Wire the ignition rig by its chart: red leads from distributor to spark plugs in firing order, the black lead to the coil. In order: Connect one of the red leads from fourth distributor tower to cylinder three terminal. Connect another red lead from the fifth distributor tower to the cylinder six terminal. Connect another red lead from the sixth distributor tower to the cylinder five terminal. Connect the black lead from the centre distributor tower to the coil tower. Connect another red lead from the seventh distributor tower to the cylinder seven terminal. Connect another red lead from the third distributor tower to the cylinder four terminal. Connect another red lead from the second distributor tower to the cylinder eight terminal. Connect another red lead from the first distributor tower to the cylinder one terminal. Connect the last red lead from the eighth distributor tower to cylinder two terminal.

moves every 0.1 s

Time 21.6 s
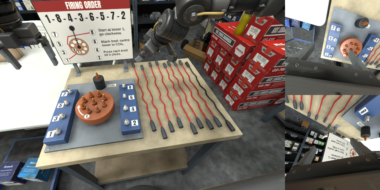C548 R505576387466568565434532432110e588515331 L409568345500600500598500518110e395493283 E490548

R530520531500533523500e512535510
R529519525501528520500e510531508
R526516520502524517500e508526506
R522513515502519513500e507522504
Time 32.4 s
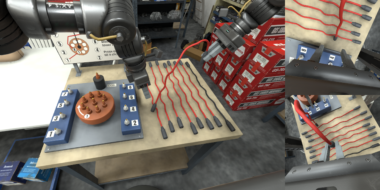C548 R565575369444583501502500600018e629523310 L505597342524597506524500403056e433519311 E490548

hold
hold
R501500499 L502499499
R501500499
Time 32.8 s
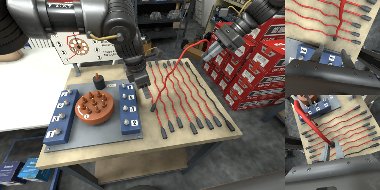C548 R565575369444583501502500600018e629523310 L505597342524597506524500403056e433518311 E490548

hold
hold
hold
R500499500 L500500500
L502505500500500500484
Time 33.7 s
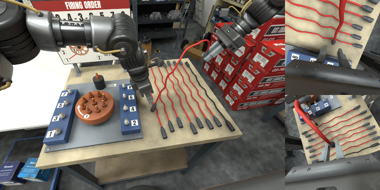C548 R566575369444583501502500600018e629523310 L509609341529596504524497403034e434527314 E490548

L514540500
L511532500500500498500
L508521500
L504512500500500500497
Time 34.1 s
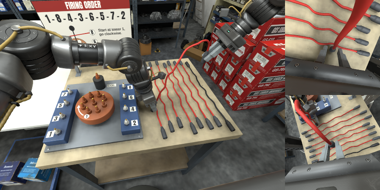C548 R566575369444583501502500600018e629523310 L514623341532595503524495403034e437538317 E490548

L501505500500500500497
L500501500
hold
L500499500500500500469
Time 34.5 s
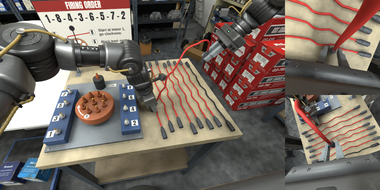C548 R566575369444583501502500600018e629523310 L515624341532595503524495403031e438539317 E490548

hold
hold
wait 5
L499500499
L498500499
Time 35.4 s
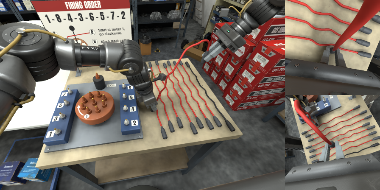C548 R566575369444583501502500600018e629523310 L515624341532595503524495403018e438539317 E490548

hold
hold
hold
R484500498 L495477499502499497500
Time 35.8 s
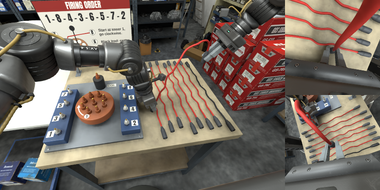C548 R566575369444583501502500600018e629523310 L514624341532595503524495403018e437539317 E490548

R467500495 L490454499503499494500e472472494
R450499492499500499500 L484441498504500492500
R441499490e481496516 L481445496503500493500
R439500490e478497518 L477453495503500493500
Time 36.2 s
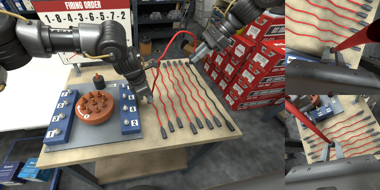C548 R549575367445583501502501600018e624523314 L509605340540591508524497403018e425529314 E490548

R439502490e475497519 L472459495503500494500
R440503489e472498520 L465469493502500495500
R439503489500500500500 L459476492502500496500
R439504488 L452485491501500496500
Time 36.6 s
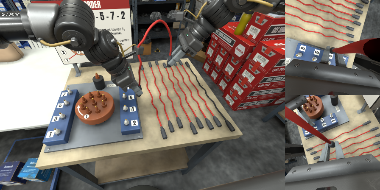C548 R525576363445583500502501600018e613522322 L496592338547588511524499403018e406523307 E490548

R440505488 L447491490501500497500
R440506489 L445497490501500498500e447503473
R441505489 L445499490501501498500e450503470
R440505488500500500500 L444500489
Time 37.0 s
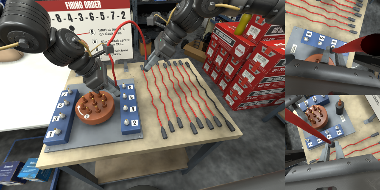C548 R502578358445584500502501600017e597522330 L475589334550586513524500403018e385524297 E490548

R440505488e450496514 L444500489500500498500
R439506488e448497512 L443500489
R441506489500500500500e447499509 L444500490501500498500
R442506488e446501507 L445500490
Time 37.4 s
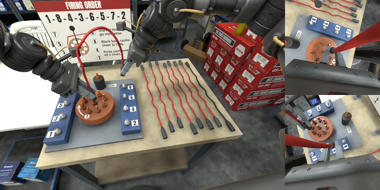C548 R478581354445584500502501600017e577521335 L453589330552584513524500403018e367527282 E490548

R441506488e444502504 L445500490501500498500
R440505488e443502501 L444500490
R442507489e444504498 L444502489501500498500
R448512490e449507496 L448508490
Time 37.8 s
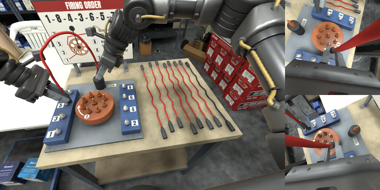C548 R455583349446584500502502600017e554522336 L431590326555583515524501403018e354532265 E490548

R458518492 L457516492501500499500
R475526495 L475526496
R491530498 L491530499
R500522501 L500522500
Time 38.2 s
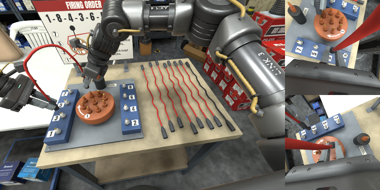C548 R443593347446584500502501600017e543528336 L419598324556582515524502403018e350538258 E490548

R502509501 L502509500
hold
hold
L500499500
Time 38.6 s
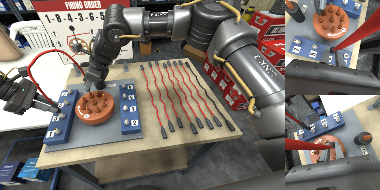C548 R443595347445584500502501600017e542529336 L419600323555582515524502403018e350539258 E490548

hold
hold
R500499500 L501499501
L501499501
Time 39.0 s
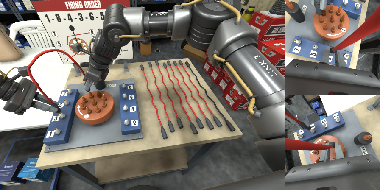C548 R443595347445584500502501600017e542529336 L419600324555582515524502403018e350539258 E490548

hold
hold
R501500500500500495500
R501499500500500490500 L500500499
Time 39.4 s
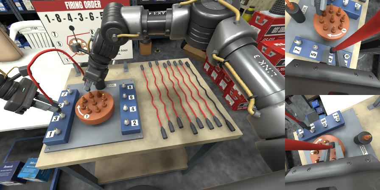C548 R443595347448586500502501600017e541529335 L419600324555582515524502403018e349539258 E490548

R500498499500500488500
R500499498500500488500 L499500498
R501499499501500492500 L500500499
hold
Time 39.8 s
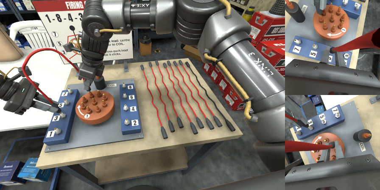C548 R443594346460592500502501600017e532523331 L419600324555582515524502403018e350539258 E490548

hold
hold
hold
hold
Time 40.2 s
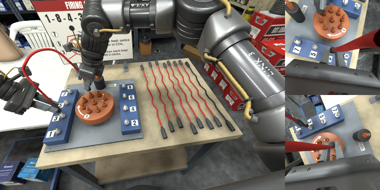C548 R443594346460592500502500600017e531523331 L419600324555582515524502403018e350539258 E490548

hold
R499501499 L500500499
L500500498
hold
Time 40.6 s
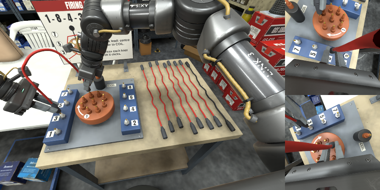C548 R443595346460592500502501600017e531523330 L419600323555582515524502403018e349539258 E490548

hold
hold
hold
R502501500 L501501501
R502504501 L501504502
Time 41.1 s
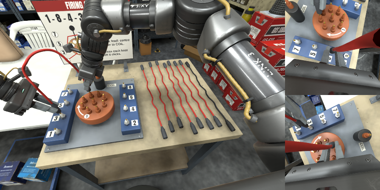C548 R443595346460592500502500600017e531523331 L419601323555582515524502403018e349539258 E490548

R502509500 L501508501
R501513500 L501512500
R500516500 L500516500
R500517500 L500518500
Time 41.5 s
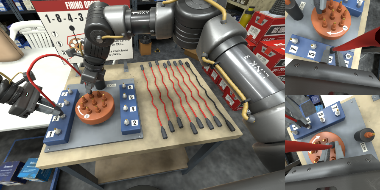C548 R443600347460592500502500600017e532527332 L419606324555582515524502403018e349541259 E490548

R501520500 L500519500e500506502
R501520500 L500519500e499505501
R501518500 L500516500
hold
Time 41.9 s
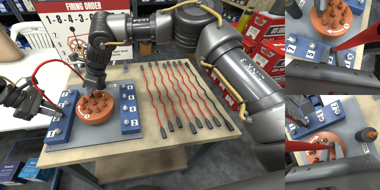C547 R443603347458591502502499600017e531530334 L419609324556581516524503403018e349543260 E490548

hold
R501506500 L500507501
R501501500498500497510 L501501501498500501510
R501500500498500497508 L501500501498500501507
R501499500499500498500
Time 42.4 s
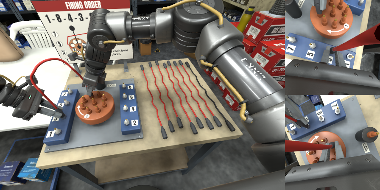C548 R443603346459591500502501600019e532529333 L420609323556582515524501403022e350542259 E490548

L501499500
R502496500e501493498 L498496499
R510478499e510481498 L489484497
R517457500e519469496 L481470495
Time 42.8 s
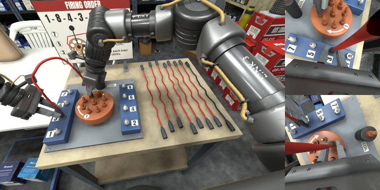C548 R445600346460592500502501600025e533526332 L418607323555582515524501403025e349541258 E490548

R516441500 L481459494
R510438499 L486456494
R503437499 L492453497
R500439500500500500500 L497453500e504477497
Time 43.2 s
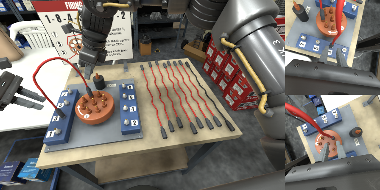C548 R449576346460592500502501600025e537512328 L412590321555582515524502403025e348535253 E490548

R499439500 L500453501
R501437501 L501452500
R503438501501499499500 L502452499
R507442504502497498505e486465466 L501452500
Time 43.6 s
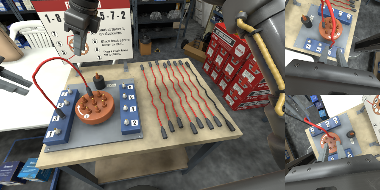C548 R449552347460592500502500600025e533498318 L412570321555582515524501403025e350526252 E490548

R518464511506493495500e493473474 L500453500e511470500
R531488520510489492500 L500453500e513463495
R540508525511486490500 L502452501e516460493
R542516526512485490500 L506453502500500501531e519459494
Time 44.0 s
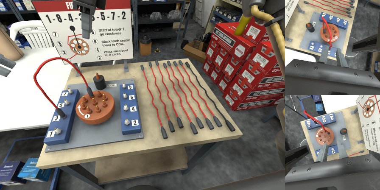C548 R460544353468595506488490599030e534490311 L412552321556582515524501403025e356513252 E490548

R541521525512485490500 L515458501e520465499
R540521525512486490500 L524465501500500502500
R540521525512486489500 L536478501499500502500
R539520525512485489500 L543490503499500503500
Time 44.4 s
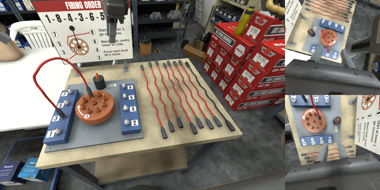C548 R475552363479596516467477592030e542489313 L420538322554583515524502403056e363501253 E490548

R538521525512485490500 L547498503499500503500
R536521526512486490500 L548500503499500503500
R532522526512486490500 L548500503499500502500e520489520
R529522525512486490500 L548500503499500502500
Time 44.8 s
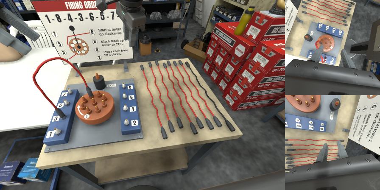C548 R489560373488595529446470578030e548489315 L439537323550586513524501403056e370497261 E490548

R524524525512485490500 L547500502499500503500
R521524526513485490500e509509510 L547500502499500503500
R517526526513485490500e506514514 L548500502499500503500
R513527526512486490500e506519517 L548500503499500502500
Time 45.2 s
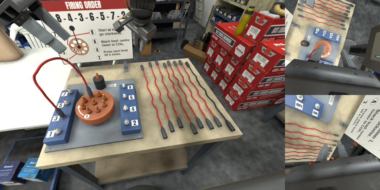C548 R498570383493590543427467560030e552493319 L458537324546588512524501403056e381492270 E490548

R509528526512486490500e502520516 L547500503499500502500
R506529527512486490500e501523517 L547500503499500502500
R504529527513485490500e502527519 L547500502499500503500
R502530527513485490500e504533521 L547500502499501503500
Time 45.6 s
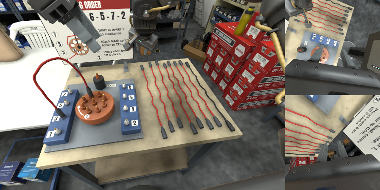C548 R500581394496583556413470538030e553502326 L476537325543590511524500403056e396488278 E490548

R502530526512485490500e506536521 L548500503499500503500
R502529526512486490500e505534518 L544500503499500503500
R502529526512486490500e506534517 L529500501
R500529526513485490500e506533515 L512500500
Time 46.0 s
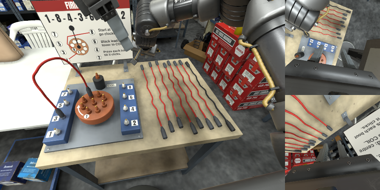C548 R501593404494574567404478516030e554515333 L492537326539592509524500403056e412484283 E490548

R499529526513485490500e509536515
R499529525513485490500e512539514
R500529525512486491500e513539512
R501530525512486491500e512539510
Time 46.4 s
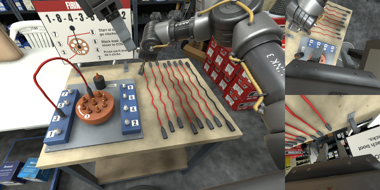C548 R501605415489563577401491493030e559530339 L493537326539591509524500403056e413485283 E490548

R500528525509489493500e507537508
R498526522506492495500e503534506
R497516515
hold
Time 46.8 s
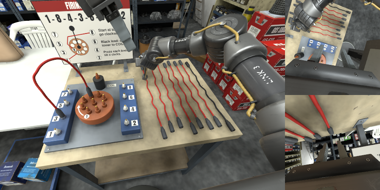C548 R501615423485557581402500481030e560543341 L493537326539591509524500403056e412485283 E490548

R500499501501500501500
R500499499
hold
hold
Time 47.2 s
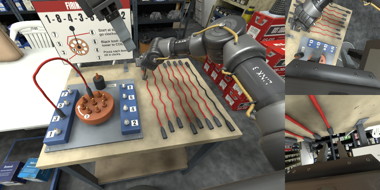C548 R500615424484556582402500481030e560543341 L493537326539591509524500403056e412485284 E490548

R498514506
R496526511e490526502
R497531510e493532502
R498524505e498525501
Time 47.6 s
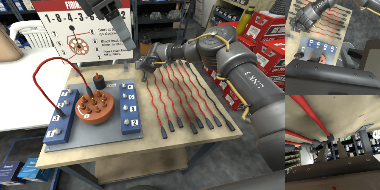C548 R499622427484556581402500481030e558551342 L493537326539591509524500403056e412484283 E490548

R500515501500500500500
R500509499
hold
hold
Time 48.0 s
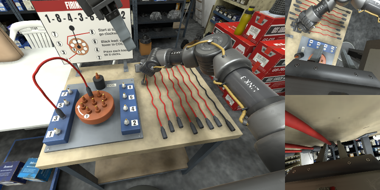C548 R499627427484556581402500481030e557555342 L493537326539591509524500403056e412484283 E490548

hold
R500500500500500500470
hold
hold
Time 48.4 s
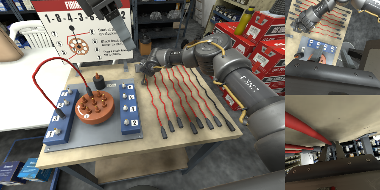C548 R499627427484556581402500481018e557555342 L493537326539591509524500403056e412484283 E490548

hold
hold
hold
R505478497498502501500
R509455493496504503500
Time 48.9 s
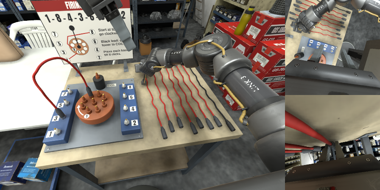C548 R500625426485557581402499482018e558553341 L493537326539591509524500403056e412484283 E490548

R511439491495505504500
R511440488494506505500
R511441486493507506500e515459494
R510443483491509507500e511459492
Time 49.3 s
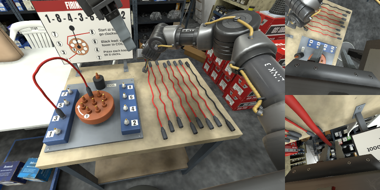C548 R504602422487561578401492490018e565538341 L493537326539591509524500403056e412484284 E490548

R510443480489511508500e508459490
R509445477488512509500
R510444475488512510500
R511447474487513511500
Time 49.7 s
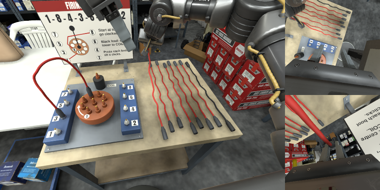C548 R508581414490571570402479506018e568524337 L493537326539591509524500403056e412485284 E490548

R514451475487513511500
R516458476487513511500e506465485
R518465477487513511500e508462482
R520472477486513510500e509465481
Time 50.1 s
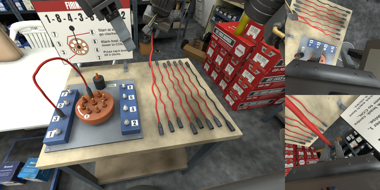C548 R514564404490580559409468528018e572510331 L493537326539591509524500403056e412485283 E490548

R522479478486513510500e513473483
R524485480487513511500e517478484
R526492481487513511500e522482485 L500500500
R528496481487513511500e524489488
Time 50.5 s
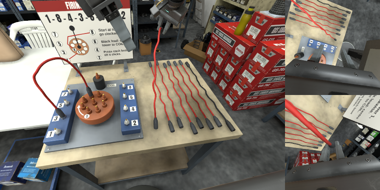C548 R523557396487588546421462549018e579501325 L493537326539591509524500403056e412485283 E490548

R528497481487512511500e526494490
R528498482487512511500e526496490
R528498482487513511500e527498491
R528500481487513510500e528502492 L501503500
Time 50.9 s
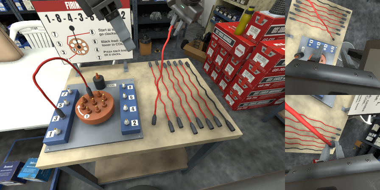C548 R534557389480592533437462568018e589499321 L493537326539591509524500403056e412485283 E490548

R528501481487513510500e529503490 L508520503500500502500
R528504481487512511500e531504489 L516539506499500503500
R529508481487512511500 L521551508499500505500
R531511480487512511500 L522553508499500505500
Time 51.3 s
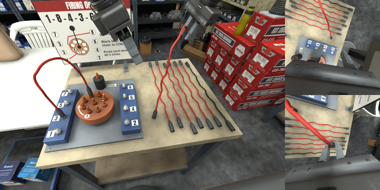C548 R545558382471593521456467584018e602501317 L498550328536593509524500403056e417489290 E490548

R531515479487513511500 L521553508499500505500
R531516478487513511500 L521553507499500504500e527522523
R531518477487513511500 L520552507499500504500e529522521
R531519478487512511500 L521552507499500504500e531524520
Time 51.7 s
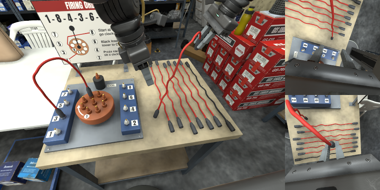C548 R558564373460591512476478595018e618510312 L506571331530595507524499403056e428498299 E490548

R532520478487512511500 L521552507499500505500e533526519
R532520478487512511500 L520552507499500504500e533527517
R532519478487513510500 L515546506500500503500e526526514
R529517479488512510500 L509538504500500502500
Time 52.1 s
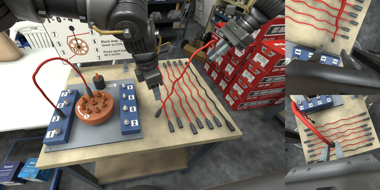C548 R570572365448586504495493600018e632521305 L514591334524597505524499403056e440508306 E490548

R518511486492508506500 L504522501
L500509500
R499500499499500500500
R498499500
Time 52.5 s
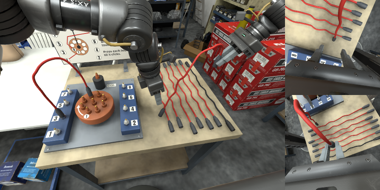C548 R575575361444583502503500600018e637526301 L515597334523597505524500403056e442512308 E490548

hold
hold
hold
hold
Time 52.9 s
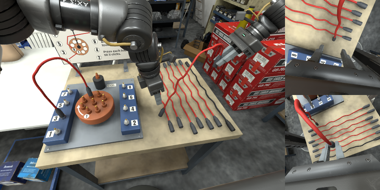C548 R575575361444583501502500600018e636526302 L515597334524597505524500403056e442512308 E490548

hold
L507517500499500499484
L515535500498500499478
L520547500497500498500
